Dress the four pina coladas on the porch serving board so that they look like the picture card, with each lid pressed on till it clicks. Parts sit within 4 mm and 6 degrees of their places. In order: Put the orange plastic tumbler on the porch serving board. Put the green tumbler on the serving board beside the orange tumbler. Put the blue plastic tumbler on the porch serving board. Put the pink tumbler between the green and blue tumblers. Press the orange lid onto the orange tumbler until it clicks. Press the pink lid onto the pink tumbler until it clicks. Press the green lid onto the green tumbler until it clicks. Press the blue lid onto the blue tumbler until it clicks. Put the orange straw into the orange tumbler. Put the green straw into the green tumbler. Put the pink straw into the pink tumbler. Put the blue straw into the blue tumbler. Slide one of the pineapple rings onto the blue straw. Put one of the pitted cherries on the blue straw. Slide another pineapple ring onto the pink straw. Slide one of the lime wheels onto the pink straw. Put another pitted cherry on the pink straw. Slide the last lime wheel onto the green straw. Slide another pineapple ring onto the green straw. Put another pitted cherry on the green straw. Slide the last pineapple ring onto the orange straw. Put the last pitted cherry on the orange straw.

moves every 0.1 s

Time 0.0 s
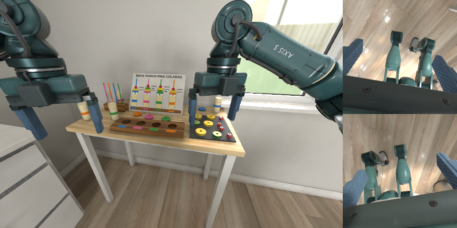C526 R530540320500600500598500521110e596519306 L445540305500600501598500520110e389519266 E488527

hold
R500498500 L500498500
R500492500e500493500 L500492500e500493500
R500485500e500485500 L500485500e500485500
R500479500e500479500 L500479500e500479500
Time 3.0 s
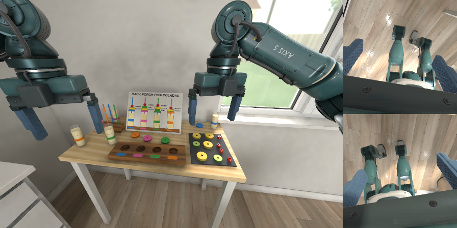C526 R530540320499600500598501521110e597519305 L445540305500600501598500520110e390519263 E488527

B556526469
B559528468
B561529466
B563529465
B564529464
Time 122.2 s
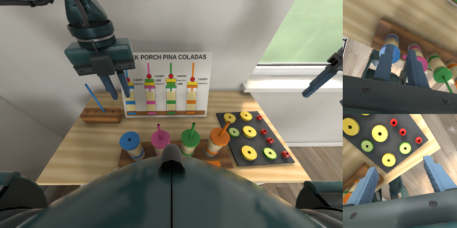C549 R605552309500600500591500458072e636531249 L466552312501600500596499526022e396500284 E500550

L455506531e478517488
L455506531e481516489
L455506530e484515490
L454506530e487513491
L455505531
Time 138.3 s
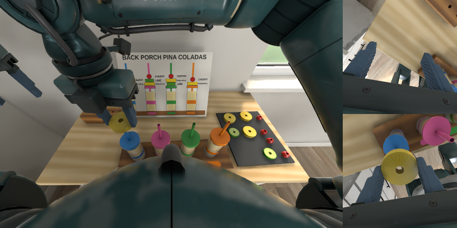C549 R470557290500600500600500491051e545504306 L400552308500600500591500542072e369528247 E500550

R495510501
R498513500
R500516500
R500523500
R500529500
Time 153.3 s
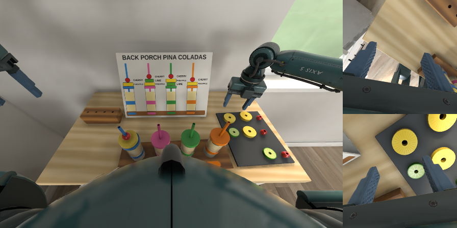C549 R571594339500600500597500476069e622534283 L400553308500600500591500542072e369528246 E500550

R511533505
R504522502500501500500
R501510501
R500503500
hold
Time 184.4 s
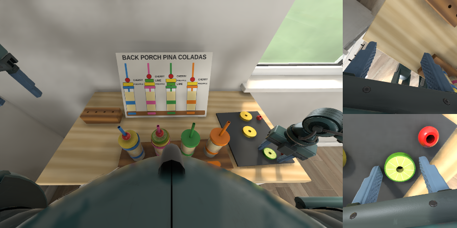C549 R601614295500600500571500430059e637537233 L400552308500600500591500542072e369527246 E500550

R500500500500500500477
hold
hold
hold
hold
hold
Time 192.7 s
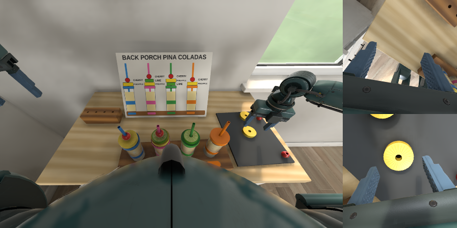C549 R591603320500600500597500475069e634537258 L400552308500600500591500542072e369527246 E500550

hold
hold
hold
R499504500
R499510500
R499518500
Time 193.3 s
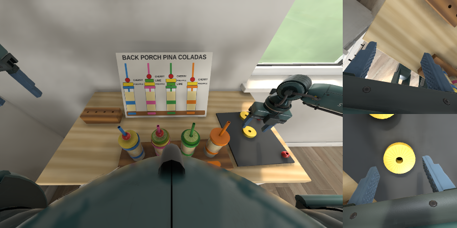C549 R591607320500600500597500475069e634537259 L400552308500600500591500542072e369527246 E500550

R499523500
R499520500
R500513500e499499504
R500507500
hold
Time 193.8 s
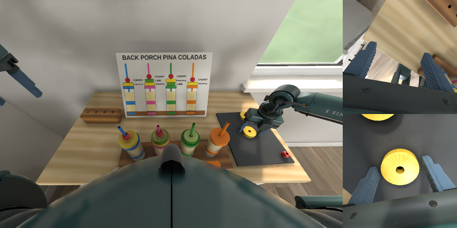C549 R590615320500600500597500475069e633538261 L400552308500600500591500542072e369527246 E500550

hold
hold
R500499500500501500477
hold
R500500500
hold
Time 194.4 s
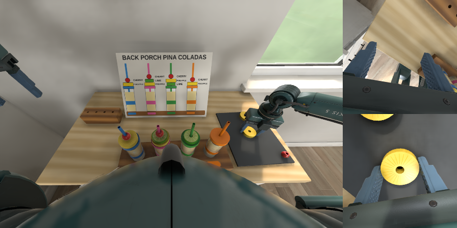C549 R590614320500600500597500474055e633538261 L400552308500600500591500542072e369527246 E500550

hold
hold
R500497500
R500491500500499500493
R499479500
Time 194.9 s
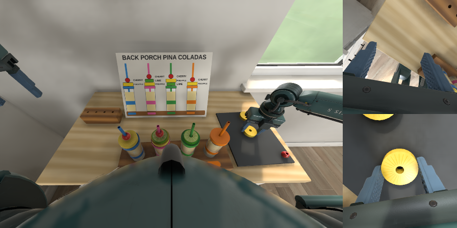C549 R590612320500600500597500475053e634538260 L400552308500600500591500542072e369527246 E500550

R499466500500499500500
R498455499500498500500
R495449498
R492447497499498500500
R490447495499497500500
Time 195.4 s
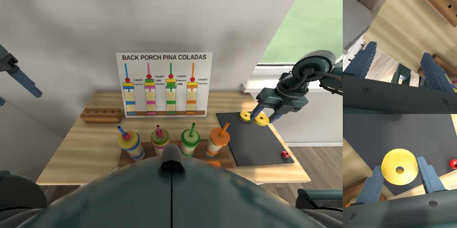C549 R588586319500600500598500478053e634534258 L400552308500600500591500542072e369527246 E500550

R486449493
R481450492500498500500e495485511
R476453490500497500500e494482513
R470458486499497500500
R464465483499497500500
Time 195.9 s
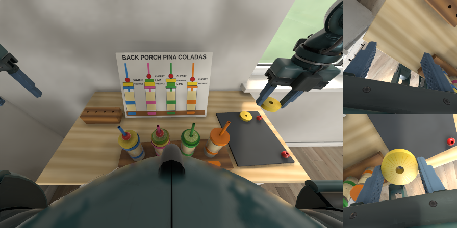C549 R575561313500600500598500483053e632526264 L400552308500600500591500542072e369527246 E500550

R458473481500497500500
R454482480500497500500
R452491478500497500500
R451497478500497501500e477481528
R450501478500497501500e474480529
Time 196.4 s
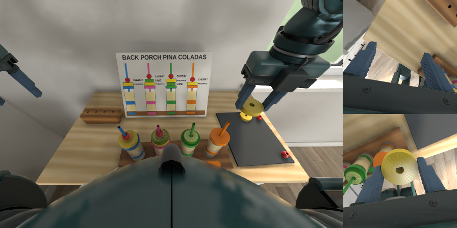C549 R551554301501600501599499488053e622517278 L400552308500600500591500542072e369527246 E500550

R451503479e470481530
R455504480499498501500e468483528
R464503484
R476502490500499501500
R486501495
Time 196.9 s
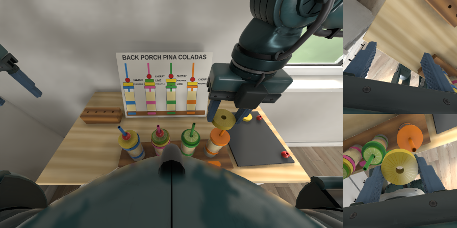C549 R532556292501600500600499491053e608508291 L400552308500600500591500542072e369527246 E500550

hold
hold
R500500500
hold
R497500500
R491501501
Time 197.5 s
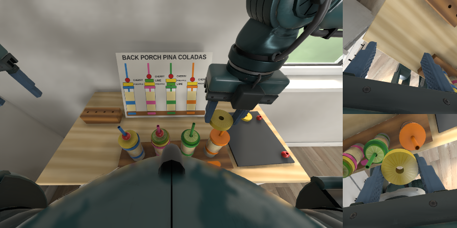C549 R531556292500600500600500491053e606508292 L400552308500600500591500542072e369527246 E500550

R483501502
R474502503
R471502504e471492515
R475502504e476493511
R483504502e484496507
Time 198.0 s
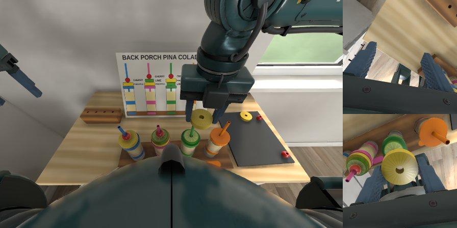C549 R520556293501600500600499491053e594504298 L400552308500600500591500542072e369527246 E500550

R491508501
R496510500
R499512500
R500517500
R501523500
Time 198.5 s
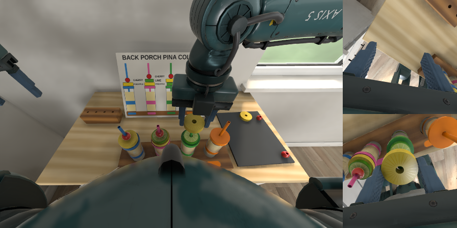C549 R516563293500600500600500491053e591507301 L400552308500600500591500542072e369527246 E500550

R501527499
R501527499
R500522499
R500515500
R500509500
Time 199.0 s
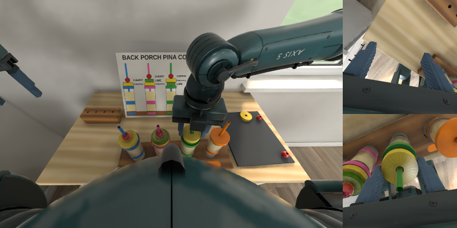C549 R516575293500600500600500491053e591513304 L400552308500600500591500542072e369527246 E500550

R500504500
hold
hold
R500500500500500500516
hold
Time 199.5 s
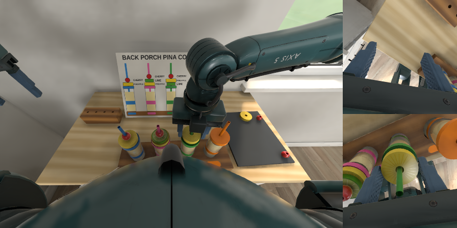C549 R516576293500600500600500491061e591514304 L400552308500600500591500542072e369527246 E500550

hold
hold
R500497500
R500490500
R500478501e501486494
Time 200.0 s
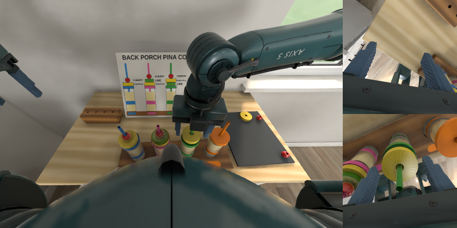C549 R516573293500600500600500491069e591513303 L400552308500600500591500542072e369527246 E500550

R501465501
R506459502500501500500
R515461506500502500500
R527475511500502500469
R538492516499502500500
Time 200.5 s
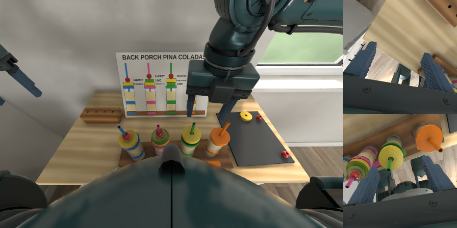C549 R525556297500600500599500489065e599506297 L400552308500600500591500542072e369527246 E500550

R545507520499502499500e540516478
R548517521500503499500
R548523517
R548526514500502500500
R548527511500502500500
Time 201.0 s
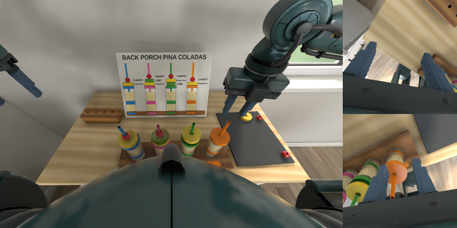C549 R550566307499600500599500484038e619519283 L400552308500600500591500542072e369527246 E500550

R549527507500502499500
R549527502500503499500
R548526498
R548526495500502500500
R549527492500502500500
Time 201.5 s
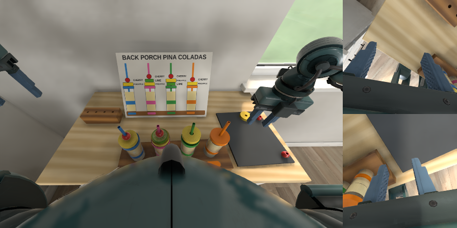C549 R577581307499600499598500481038e633531261 L400552308500600500591500542072e369527246 E500550

R549527489500503499500
R547526486
R547526484500502500500
R546525482500502500500
R545524481500503500500e498508456
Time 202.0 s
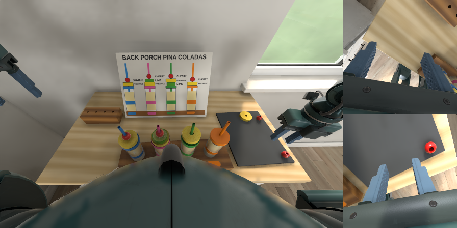C549 R600594300499600500597500477038e637537234 L400552308500600500591500542072e369527246 E500550

R541522482e496508462
R533518485500502499500e495506472
R522512490
R512507495
R504503498500500500500
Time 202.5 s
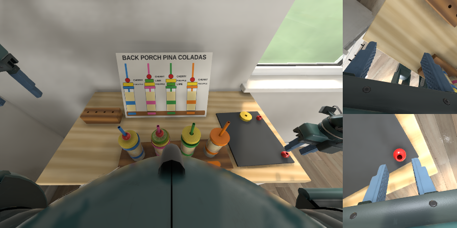C549 R615602293500600500597500474038e636539221 L400553308500600500591500542072e369527246 E500550

hold
hold
R500505500
R500512500
R500521501
